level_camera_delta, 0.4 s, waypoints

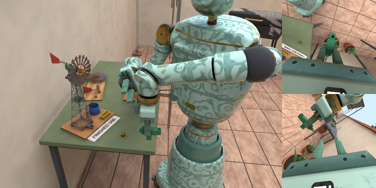R -51 428 706, -8 16 -98, -36 -92 -12, 38. L 26 504 599, 0 100 1, -8 1 -100, 21. Base. Camera 729, 0 51 86, 100 0 0

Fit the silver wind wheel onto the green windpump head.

R438429524527515448500 L499500500499499499479 B500500501
